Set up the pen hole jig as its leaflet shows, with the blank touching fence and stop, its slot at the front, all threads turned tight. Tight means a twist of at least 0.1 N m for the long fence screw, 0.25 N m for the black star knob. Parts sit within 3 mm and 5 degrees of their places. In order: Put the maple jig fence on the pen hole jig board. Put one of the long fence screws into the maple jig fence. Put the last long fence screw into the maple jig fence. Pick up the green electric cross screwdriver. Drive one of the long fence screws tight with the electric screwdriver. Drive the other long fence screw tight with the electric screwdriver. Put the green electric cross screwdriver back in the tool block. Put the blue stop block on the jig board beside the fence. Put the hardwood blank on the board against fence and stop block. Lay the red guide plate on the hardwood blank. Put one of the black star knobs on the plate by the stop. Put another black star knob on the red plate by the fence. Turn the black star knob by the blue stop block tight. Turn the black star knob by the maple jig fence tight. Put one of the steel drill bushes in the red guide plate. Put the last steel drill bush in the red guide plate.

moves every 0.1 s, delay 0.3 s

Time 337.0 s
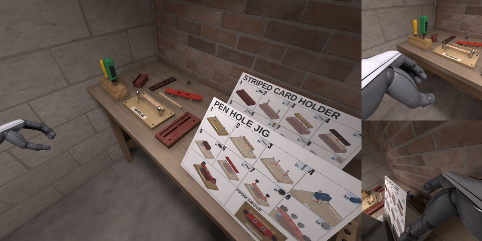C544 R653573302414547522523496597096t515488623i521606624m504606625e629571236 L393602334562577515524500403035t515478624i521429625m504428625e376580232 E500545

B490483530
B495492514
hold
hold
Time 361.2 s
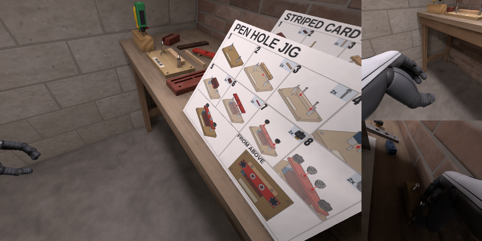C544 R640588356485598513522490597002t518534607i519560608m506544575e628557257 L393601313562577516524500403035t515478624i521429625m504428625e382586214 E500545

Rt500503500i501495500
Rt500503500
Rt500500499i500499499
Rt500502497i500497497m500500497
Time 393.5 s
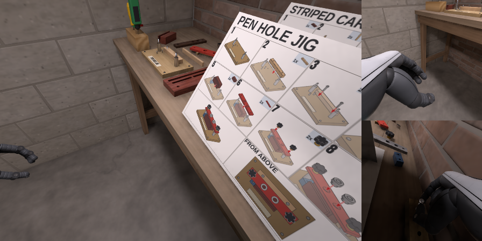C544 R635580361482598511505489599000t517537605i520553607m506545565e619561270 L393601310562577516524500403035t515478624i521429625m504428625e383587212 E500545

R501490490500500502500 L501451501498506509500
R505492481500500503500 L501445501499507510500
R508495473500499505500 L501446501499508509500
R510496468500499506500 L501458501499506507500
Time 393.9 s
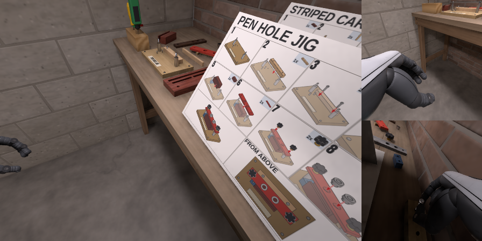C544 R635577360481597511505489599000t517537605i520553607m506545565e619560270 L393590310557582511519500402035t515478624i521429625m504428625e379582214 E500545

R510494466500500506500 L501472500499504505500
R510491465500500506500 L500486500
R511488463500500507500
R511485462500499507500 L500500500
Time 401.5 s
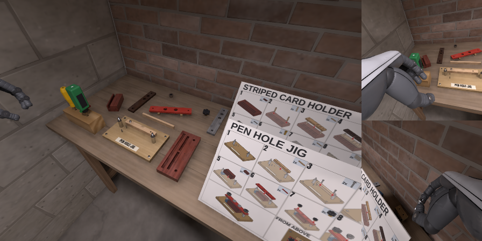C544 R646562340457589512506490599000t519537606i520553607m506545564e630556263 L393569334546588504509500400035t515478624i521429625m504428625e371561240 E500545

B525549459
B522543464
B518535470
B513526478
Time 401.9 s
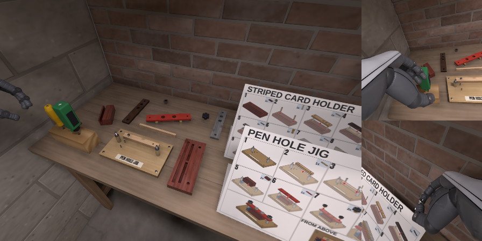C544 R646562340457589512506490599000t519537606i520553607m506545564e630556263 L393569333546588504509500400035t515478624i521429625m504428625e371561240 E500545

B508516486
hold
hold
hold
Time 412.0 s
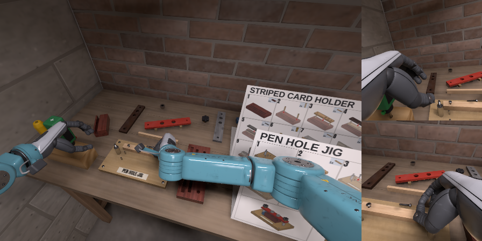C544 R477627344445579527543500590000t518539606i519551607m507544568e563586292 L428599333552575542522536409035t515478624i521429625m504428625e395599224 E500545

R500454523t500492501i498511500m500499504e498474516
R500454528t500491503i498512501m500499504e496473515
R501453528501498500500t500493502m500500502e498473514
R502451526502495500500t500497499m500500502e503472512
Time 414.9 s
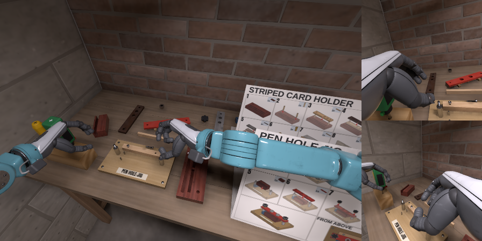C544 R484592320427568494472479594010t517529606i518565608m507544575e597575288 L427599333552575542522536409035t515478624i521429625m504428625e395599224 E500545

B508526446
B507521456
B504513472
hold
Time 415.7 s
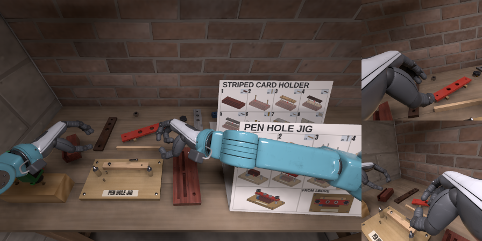C544 R484592320427569494472479594010t517529606i518565608m507544575e598575287 L428599333552575542522536409035t515478624i521429625m504428625e395599224 E500545

Lt500522501i496476501m501524475
Lt500529498i495473498m502522462
Lt501524497i496479496m501514465
Lm500503478
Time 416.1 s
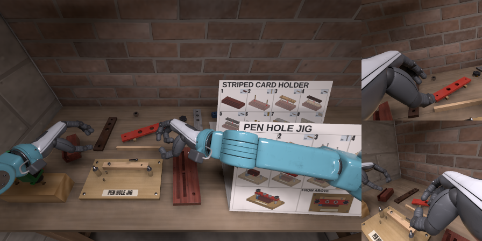C544 R484592320427569494472479594010t517529606i518565608m507544575e598575287 L428599333552575542522536409038t515481625i521424627m504433623e395599224 E500545

Lm501503491
Lm500501494
hold
hold
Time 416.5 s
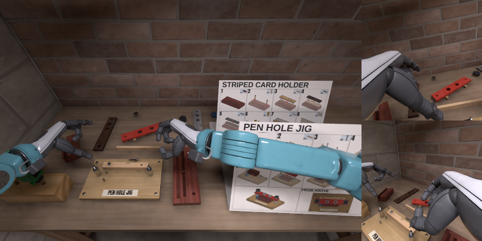C544 R484592320427568494472479594010t517529606i518565608m507544575e598575288 L428599333552575542522536409070t515511624i516396624m506456581e395599224 E500545

Lm500500499
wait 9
L507502501499503501500t499495501i499512502
L515504502498507502500t499490501i499517498
L526507503497512504500t500488501i500516496
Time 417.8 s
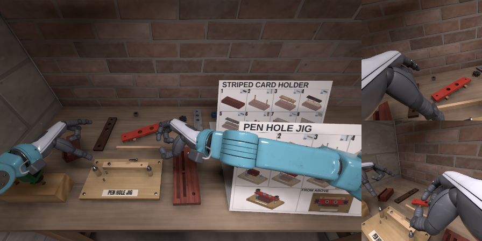C544 R484592320427568494472479594010t517529606i518565608m507544575e598575288 L428599333552575542522536409071t516512623i516395624m506457575e395599224 E500545

L535510504496515506500t500489499i500512488
L540511504496517507500t500490494i501512485
L541511504497518506500t500488487i501507490
L539511504497518507500t501489484i501503494
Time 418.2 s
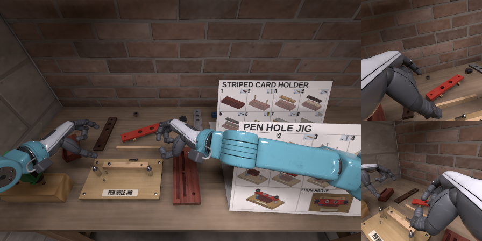C544 R484592320427569494472479594010t517529606i518565608m507544575e598575288 L436601333553578533509533406051t515501624i515413621m506457575e392598231 E500545

L537511504497518507500t500493491i499498500
L534510504498519507500t499498501i500503498m500500499
L530510504499519507500t500500498i500501499
L526510504500518507500t500500499i500501500
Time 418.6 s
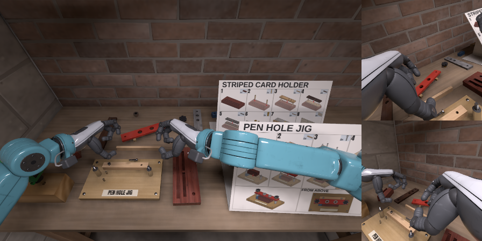C544 R484592320427569494472479594010t517529606i518565608m507544575e598575288 L450606334551584518485529405033t516487613i516423609m506457575e392597241 E500545

L522511503500518508500t501494496i501504499m500500498
L518511503500518508500t500498497i500499500m500500501
L514511503501518507500t500498499i500503499m501500500
L510511503502518507500t500501499i499498501m500500501
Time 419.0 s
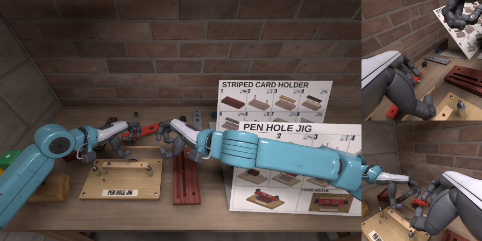C544 R484592320427569494472479594010t517529606i518565608m507544575e598575288 L463611335545589503457524413030t516485609i516424608m506457574e395596255 E500545

L506511503502518507500i500499500
L503510503502518507500
L500510503503518507500i500499500
L495511503504518507500
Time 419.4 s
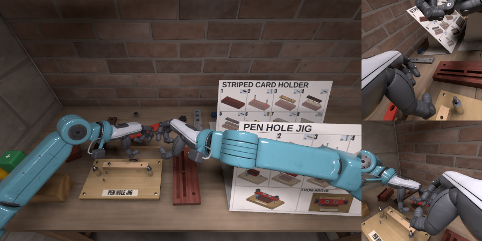C544 R484592320427569494472479594010t517529606i518565608m507544575e598575288 L469616336534594493433519428026t516482607i516426607m506457574e398594265 E500545

L492511502504518506500
L488510502504518506500
L485511502505518506500
L483511502505518505500
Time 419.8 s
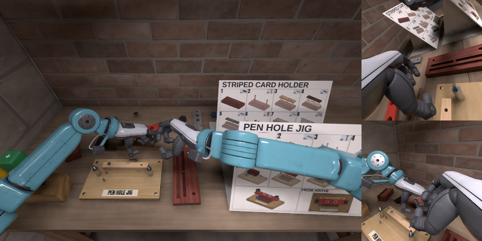C544 R484592320427569494472479594010t517529606i518565608m507544575e598575288 L468620337521597490415513449027t516483607i516424608m506457574e401591272 E500545

L482511502505518505500
L482511502506518505500
L483510502506517504500
L486508501505513503500
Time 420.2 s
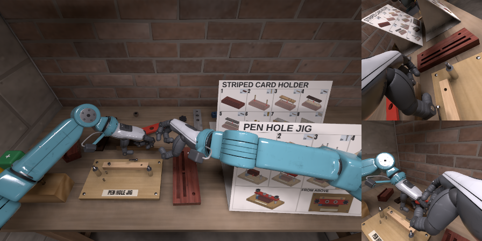C544 R484592320427568494472479594010t517529606i518565608m507544575e598575288 L462625338511599492404509474027t516483607i516424608m506457574e401588276 E500545

L491505501503509502500
L495502500502505502500
hold
L500500500500500500500
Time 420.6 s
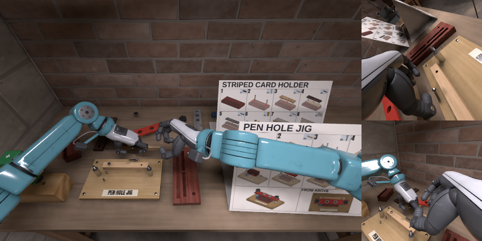C544 R484592320427568494472479594010t517529606i518565608m507544575e598575288 L455629339505600499400505498027t516483607i516424608m506457574e401586278 E500545

hold
hold
L500504500
L500510500
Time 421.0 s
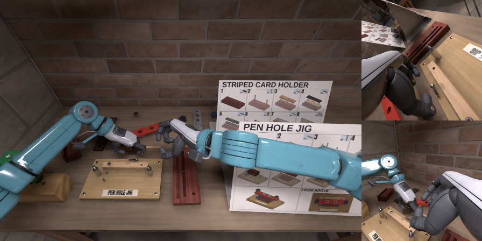C544 R484592320427568494472479594010t517529606i518565608m507544575e598575288 L454630339503600500400503502027t516483607i516424608m506457574e401586278 E500545

L500517500500499500500
L500522500
L500521500
L499516500
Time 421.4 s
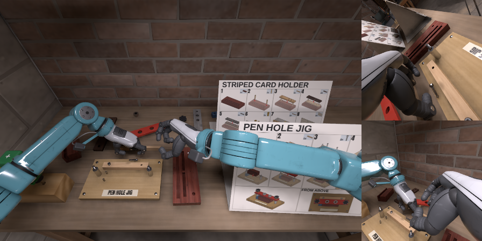C544 R484592320427568494472479594010t517529606i518565608m507544575e598575288 L454632339504600500400504502027t516483607i516424608m506457574e402587278 E500545

L500511500
L500506500
L500503500
hold
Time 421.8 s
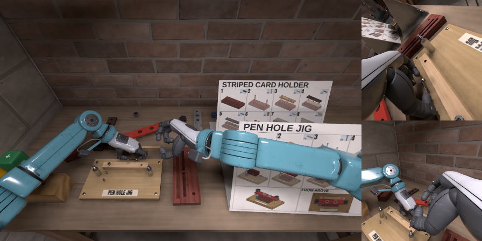C544 R484592320427568494472479594010t517529606i518565608m507544575e598575288 L454640339504600500400504501027t516483607i516424608m506457574e404589277 E500545

hold
Lt501495500i501505500
hold
Li500505500
Lt500497500i500505500
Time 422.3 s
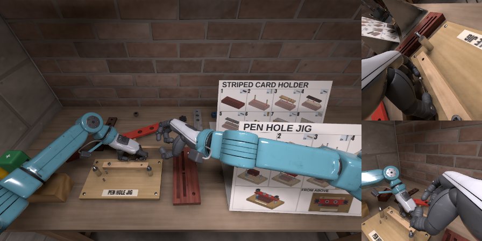C544 R484592320427568494472479594010t517529606i518565608m507544575e598575288 L454641339503600500400503501027t516482607i516424608m506457574e404589277 E500545

Li500505500
Lt500500501i501505500
Lt500501500i500501500
Lt500498499i500502499m500500498
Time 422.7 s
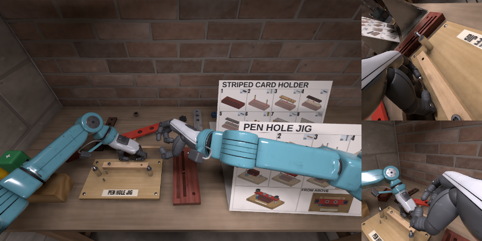C544 R484592320427568494472479594010t517529606i518565608m507544575e598575288 L454641339503600500400503501019t517478606i517431608m506457574e404589277 E500545

Lm500500497
Lt500497499i500503499m500500497
L500501500m500500497
Lm500500497
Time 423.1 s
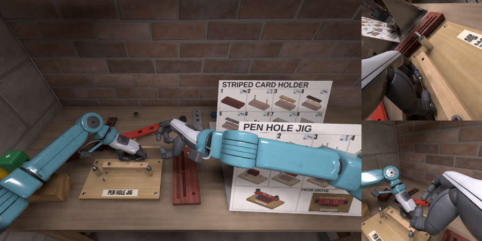C544 R484592320427568494472479594010t517529606i518565608m507544575e598575288 L454641339503600500400503501018t517477606i517432608m506457573e404589277 E500545

Lm500500497
L500502500
Lm500499498
L500501500
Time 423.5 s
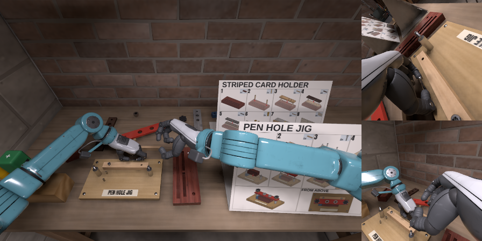C544 R484592320427568494472479594010t517529606i518565608m507544575e598575288 L454641339503600500400503501017t517476606i517432608m506457569e404589277 E500545

hold
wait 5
L500500500
L500498500
L500494500
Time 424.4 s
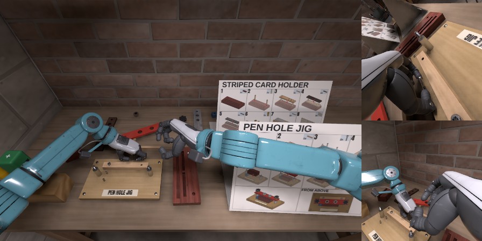C544 R484592320427568494472479594010t517529606i518565608m507544575e598575288 L454641339504600500400504501018t517476606i517432608m506456567e404589277 E500545

L500490500
L500486500
L501484501
L500487501
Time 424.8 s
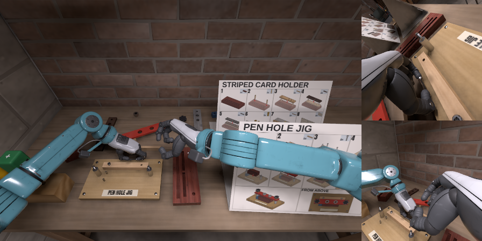C544 R484592320427568494472479594010t517529606i518565608m507544575e598575288 L454640339503600500400503501018t517476606i517432608m506456567e404589277 E500545

L500491500
hold
hold
hold
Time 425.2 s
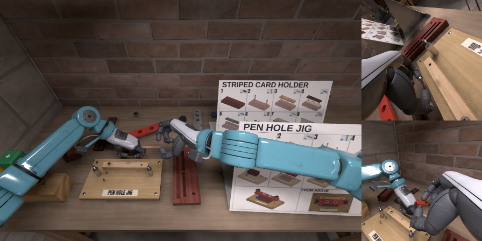C544 R484592320427568494472479594010t517529606i518565608m507544575e598575288 L454634339503600500400503501018t517476606i517432608m506456567e402587277 E500545

L500500494
L499499486
L497500475
L496500466
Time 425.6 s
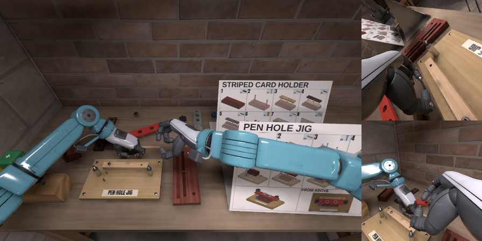C544 R484592320427568494472479594010t517529606i518565608m507544575e598575288 L454633339504600500400504501018t517476606i517432608m506456567e402587277 E500545

L496500461499500500500
L496500462
L496505466
L497510472
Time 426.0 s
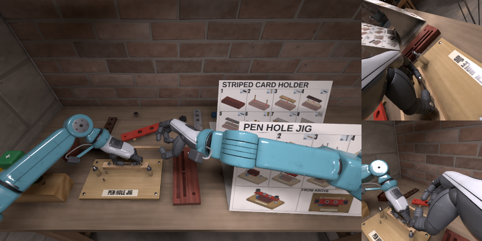C544 R484592320427568494472479594010t517529606i518565608m507544575e598575288 L452633326503600500400503501018t517476606i517432608m506456567e394588267 E500545

L498515483
L499518494
L500514499
L500508500
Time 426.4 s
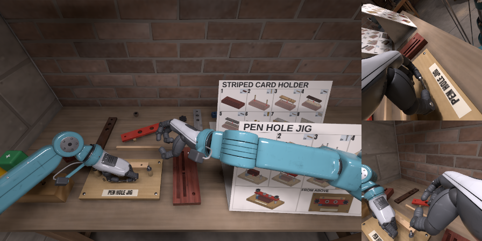C544 R484592320427568494472479594010t517529606i518565608m507544575e598575288 L451636315503600500400503501018t517476606i517432608m506456567e389588259 E500545

hold
L500501500
hold
hold
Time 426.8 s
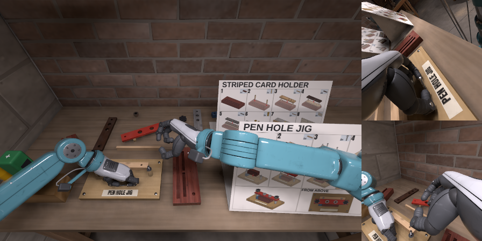C544 R484592320427568494472479594010t517529606i518565608m507544575e598575288 L451641314503600500400503501018t517476606i517432608m506456567e389590257 E500545

Lt500499500i500502499
L500501500t501500500i500501500
Lt500501500i500499500
Lt500502500i500498500
Lt499503500i499497500
Lt499504500i499497500
